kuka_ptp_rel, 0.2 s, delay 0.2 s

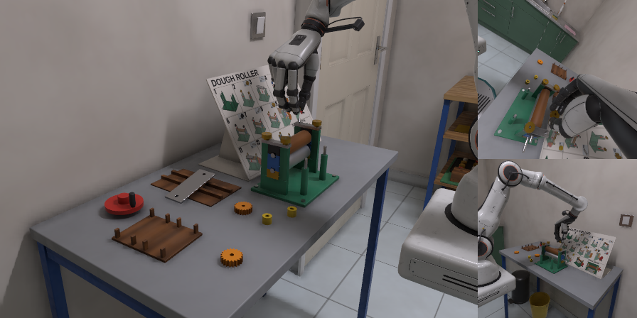R joints 25 18 93 6 98 -144, 558 -97 207, 0 -1 -100, 18 98 -1, 14, tips 21 48 176, 34 82 178, 8 84 177, -15 61 79, -31 60 72. Torso joints 483. Base. Camera 51 881 496, 54 -76 -38, -81 -58 1

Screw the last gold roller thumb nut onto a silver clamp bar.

PTP_REL {A1 0.42, A2 0.82, A3 -0.18, A4 0.29, A5 -0.67, A6 0.30}
GRIP(0.0)
